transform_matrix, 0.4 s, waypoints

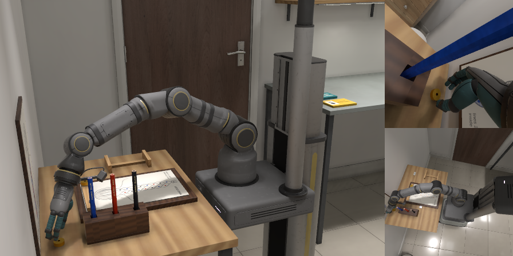R 649 209 43, 22 -11 -97, 43 90 0, 36, tips 13 15 104, 18 63 105, 4 64 105. Base. Camera 639 1172 613, -32 -89 -32, -94 34 -1
matrix: -0.878 0.427 0.219 0.649 0.413 0.904 -0.107 0.209 -0.244 -0.004 -0.970 0.043; gripper: 0.036; thumb: 0.013 0.015 0.104; index: 0.018 0.063 0.105; middle: 0.004 0.064 0.105
base: 0.000 0.000 0.000

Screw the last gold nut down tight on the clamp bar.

matrix: -0.877 0.428 0.218 0.649 0.414 0.904 -0.107 0.209 -0.243 -0.003 -0.970 0.015; gripper: 0.025; thumb: 0.013 0.020 0.104; index: 0.018 0.058 0.105; middle: 0.004 0.059 0.105
base: 0.000 0.000 0.001
